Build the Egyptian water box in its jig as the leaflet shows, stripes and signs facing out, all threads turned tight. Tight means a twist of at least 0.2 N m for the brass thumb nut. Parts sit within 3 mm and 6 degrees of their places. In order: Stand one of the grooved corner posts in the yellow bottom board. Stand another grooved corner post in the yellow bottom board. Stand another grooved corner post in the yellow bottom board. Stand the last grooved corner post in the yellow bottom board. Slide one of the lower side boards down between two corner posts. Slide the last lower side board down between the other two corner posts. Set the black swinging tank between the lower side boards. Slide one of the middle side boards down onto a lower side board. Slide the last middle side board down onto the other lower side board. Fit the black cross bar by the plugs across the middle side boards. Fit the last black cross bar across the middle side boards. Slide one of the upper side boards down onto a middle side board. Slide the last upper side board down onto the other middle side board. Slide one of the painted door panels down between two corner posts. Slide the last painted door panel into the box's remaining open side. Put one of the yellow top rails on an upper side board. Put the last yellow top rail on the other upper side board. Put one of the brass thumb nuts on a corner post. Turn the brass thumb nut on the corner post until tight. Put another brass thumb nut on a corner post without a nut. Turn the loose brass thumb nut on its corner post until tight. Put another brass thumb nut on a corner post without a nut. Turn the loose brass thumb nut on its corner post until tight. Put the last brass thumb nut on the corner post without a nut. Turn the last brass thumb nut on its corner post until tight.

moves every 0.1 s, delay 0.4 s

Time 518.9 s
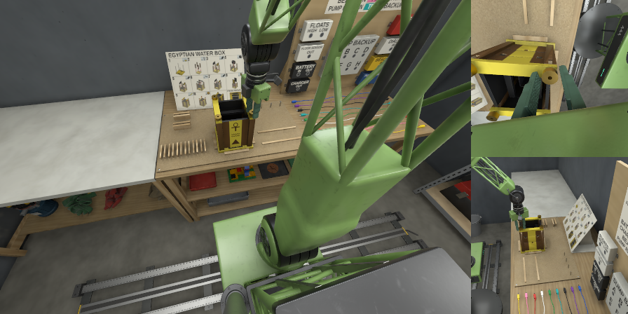C554 R515604375500600500561500421036e533462293

R500500500500459500500
R500500500500460500500
R500500500500460500500
R500500500500459500500
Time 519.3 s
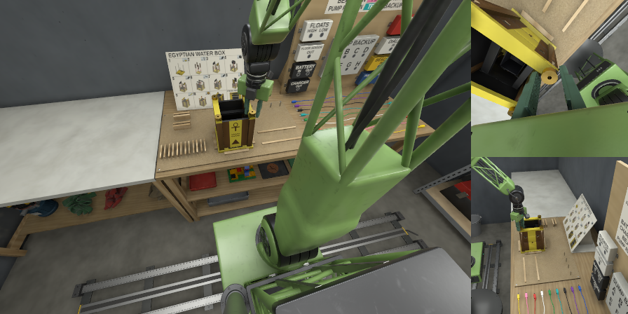C554 R515604375500600500596500471036e533462293

R500500500500459500500
R500500500500460499500
R500500501500460499500
R500500500500459500500
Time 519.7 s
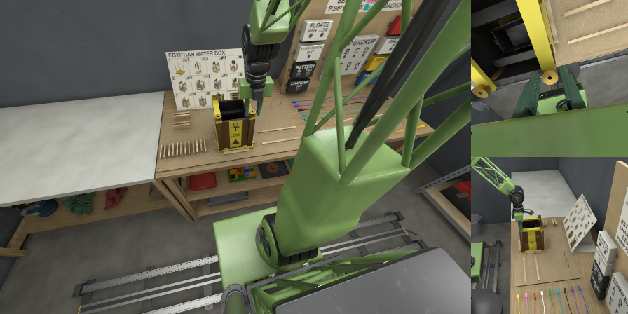C554 R515604375499600500595500531036e533462293

R500500500500459500500
R500500500500460500500
R500500500500460500500
R500500500500460500500
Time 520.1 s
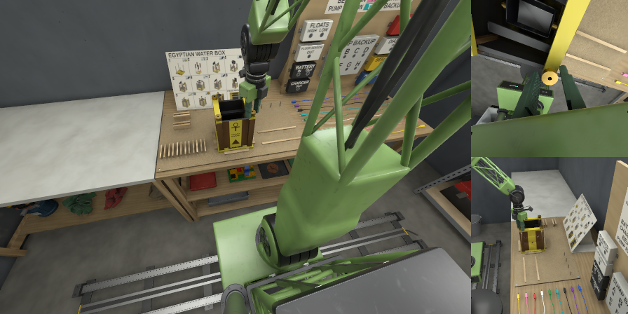C554 R515604375500600500560500580036e533462293

R500500500500459500500
R500500500500459500500
R500500500500460500500
R500500500500460500500
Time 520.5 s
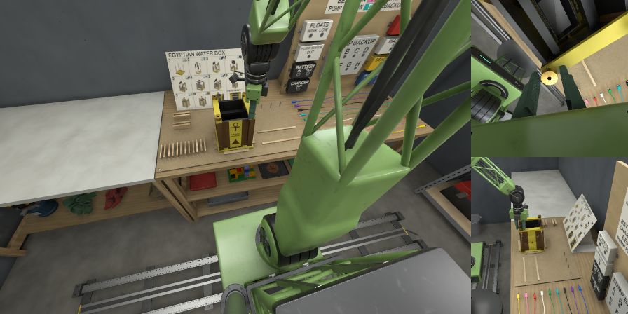C554 R515604376500600500504500600036e533462293

R500500500500459500500
R500500500500466500500
R500500500500476500478
R500500500500487500500
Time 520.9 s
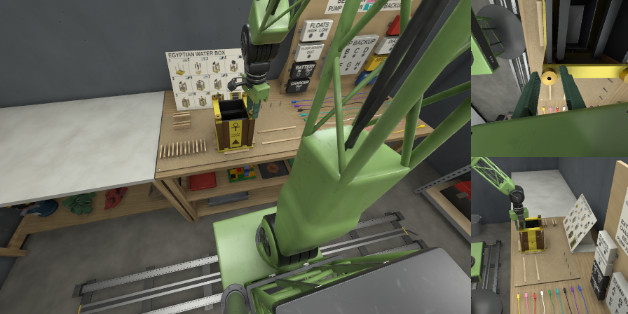C554 R515604376500600500446500584036e533462293

R500500499500498500500
R500501500500513500500
R500501500500529500500
R500500500500538500500
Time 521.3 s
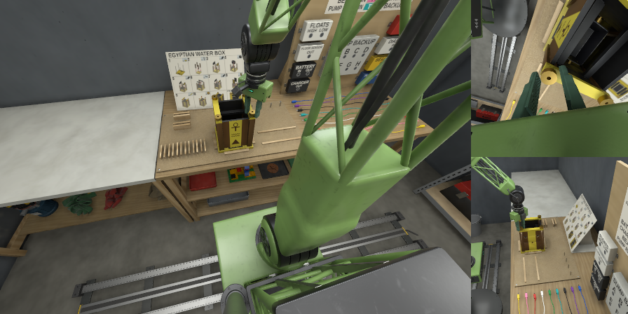C554 R515604376500600500418500558027e533462293

R500500500500541500500
R500500500500541500500
R500500500500541500500
R500500500500541500500
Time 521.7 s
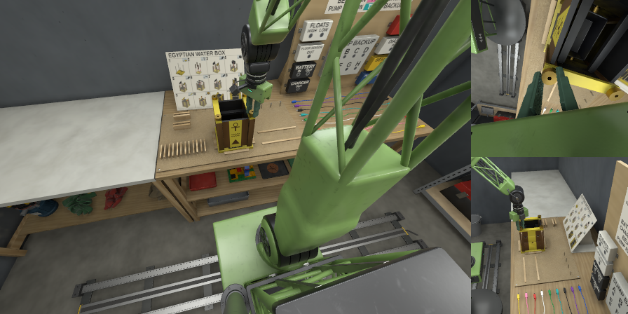C554 R515604375500600500444500583024e533462293

R500500500500541500500
R500500500500541500500
R500500500500541500500
R500500500500542500500
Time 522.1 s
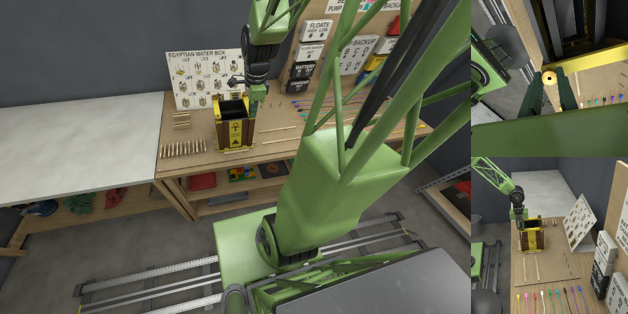C554 R515604375500600500502500600024e533462293

R500500500500542500500
R500500500500541500500
R500500500500541500500
R500500500500541500500
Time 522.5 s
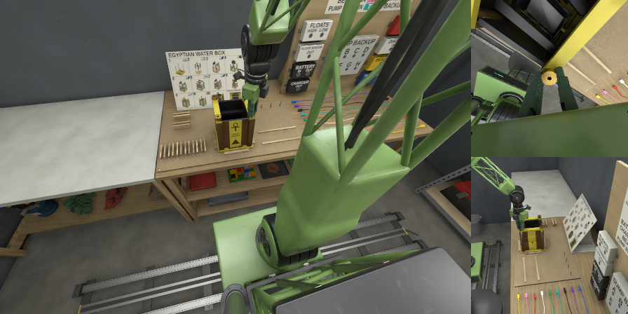C554 R515604375500600500560500580024e533462293

R500500500500541500500
R500500500500541500500
R500500500500541500500
R500500500500541500500
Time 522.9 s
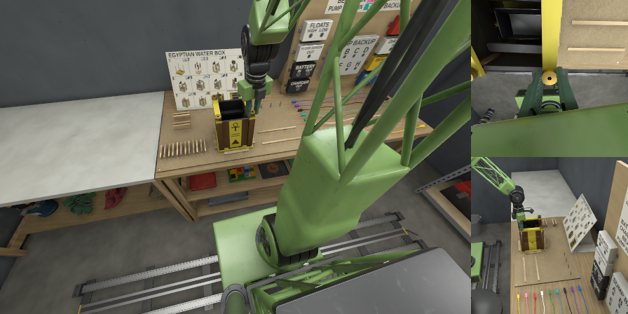C554 R515604375500600500595500530024e533462293

R500500500500541500500
R500500500500541500500
R500500500500541500500
R500500500500541500500
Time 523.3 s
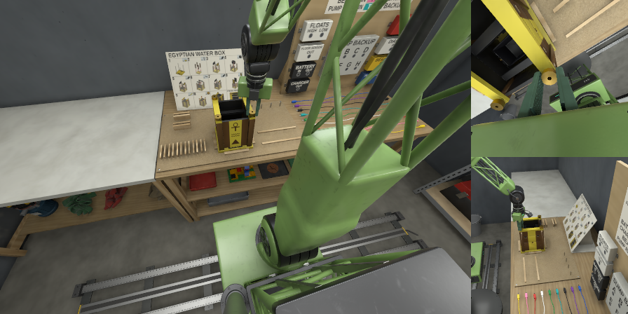C554 R515604376500600500595500469024e533462293

R500500500500541500500
R500500500500541500500
R500500500500541500500
R500500500500541500500
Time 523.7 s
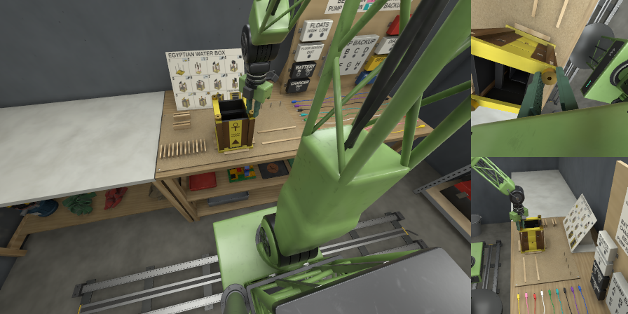C554 R515604375500600500560500420024e533462293

R500500500500541500500
R500500500500541500500
R500500500500541500500
R500500500500541500500
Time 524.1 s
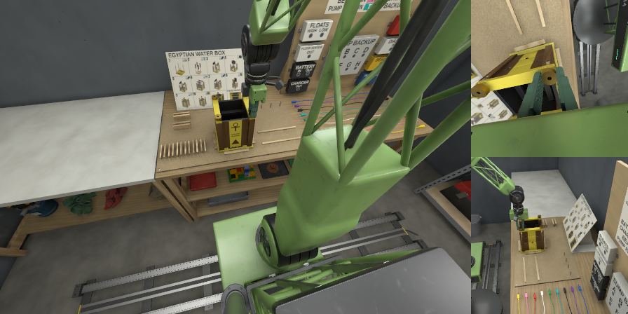C554 R515604375500600500502500400024e533462293

R500500500500541500500
R500500500500539500500
R500500500500530500500
R500500500500519500500
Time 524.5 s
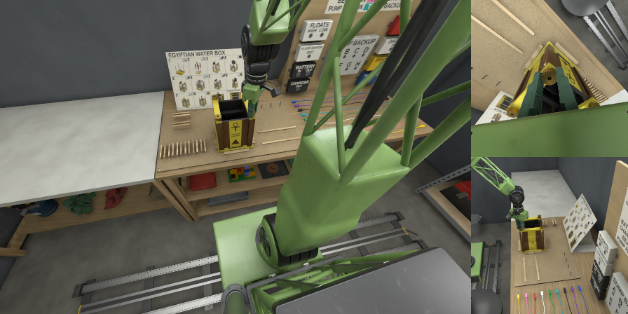C554 R515604375500600500444500417024e533462293

R500499500500509500500
hold
hold
R500499500500498500511
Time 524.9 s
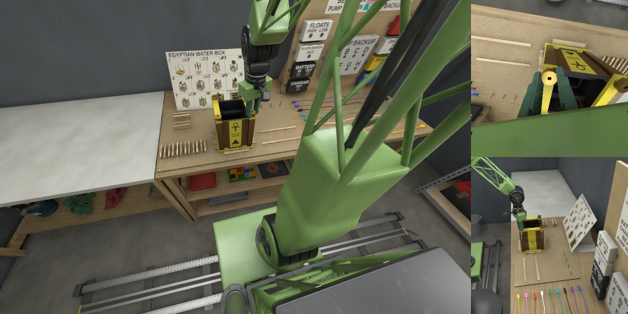C554 R515605375500600500413500450024e533462293

R500499500500494500500
R500500500500481500500
R500501500500467500500
R500500500500461500500
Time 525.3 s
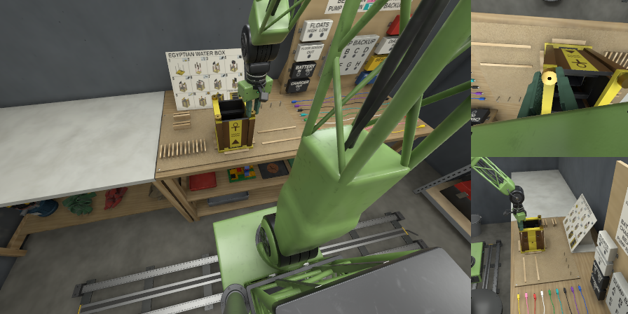C554 R515604375500600500413500451026e533462293

R500500500500460500500
R500500500500460500500
R500500500500459500500
R500500500500459500500
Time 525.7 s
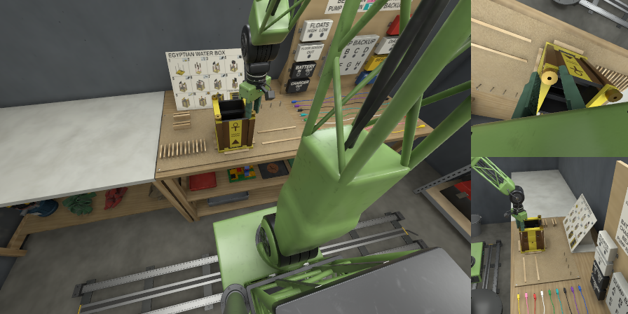C554 R515604375500600500440500420035e533462293

R500500500500460500500
R500500500500460500500
R500500500500460500500
R500500500500460500500
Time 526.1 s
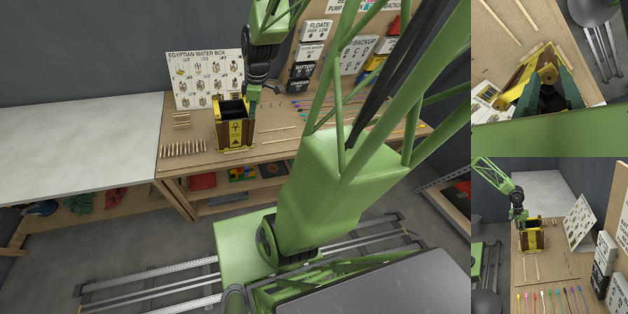C554 R515604375500600500497500400035e533462293

R500500500500460500500
R500500500500459500500
R500500500500459500500
R500500500500460500500
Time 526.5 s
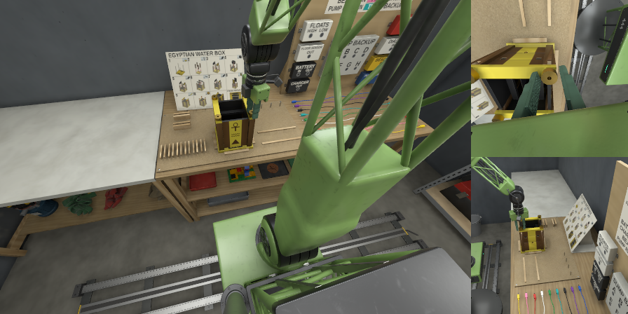C554 R515604375500600500554500416035e533462293

R500500500500460500500
R500500501500460500500
R500500500500460500500
R500500500500459500500
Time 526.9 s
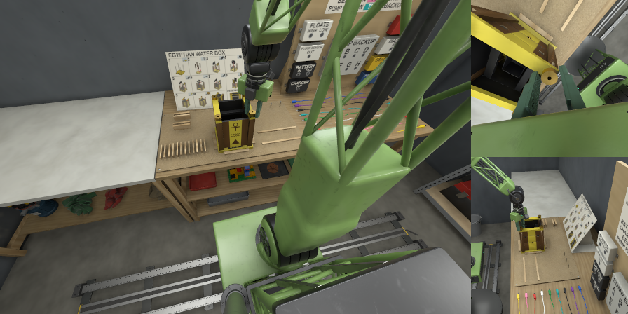C554 R515604375500600500593500463035e533462293

R500500500500459500500
R500500500500460500500
R500500500500460500500
R500500500500460500500
